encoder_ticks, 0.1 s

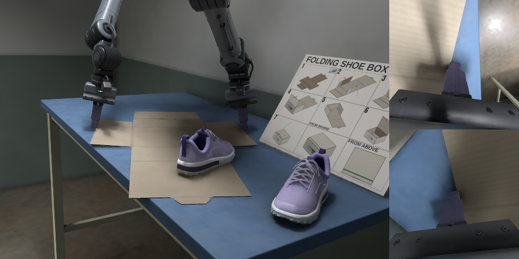R joints 10 3 -72 62 0 -61 -20, 274 38 20, 18 -3 -98, -98 -4 -18, 0. L joints -39 7 -67 66 29 -41 141, -206 -4 20, -18 -6 -98, -97 -13 19, 0. Torso joints 708. Base. Camera 30 -1165 328, 7 96 -26, 100 -5 5
2162,2081,1224,2752,2053,1357,1821,0,1608,2127,1280,2802,2383,1580,3658,0,708,0,0,2048

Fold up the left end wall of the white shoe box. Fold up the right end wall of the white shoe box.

2172,2045,1234,2738,2027,1251,1803,0,1591,2182,1262,2863,2383,1657,3648,0,708,0,0,2048
